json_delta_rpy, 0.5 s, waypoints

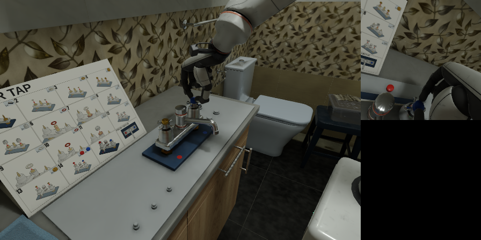R 617 13 138, 2 1 -100, 97 -26 2, 9, tips 24 43 155, 26 84 157, 9 64 89, -15 61 79, -31 60 72. Base. Camera 192 515 453, 60 -61 -52, -72 -69 -2

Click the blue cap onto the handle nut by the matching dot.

{"arm": {"position": {"x": 0.0, "y": 0.0, "z": 2.0}, "rotation": {"roll": -0.1, "pitch": 0.2, "yaw": 0.0}, "grip": 0.05, "thumb": {"thumb_x": 0.0, "thumb_y": 0.4, "thumb_z": -0.2}, "index": {"index_x": 0.0, "index_y": 0.0, "index_z": -0.2}, "middle": {"middle_x": 0.0, "middle_y": -0.2, "middle_z": 0.2}, "ring": {"ring_x": -0.3, "ring_y": 0.5, "ring_z": -0.3}, "little": {"little_x": 1.0, "little_y": -1.0, "little_z": 0.5}}, "base": {"forward": 0.1, "left": 0.2, "turn_left": 0.0}}
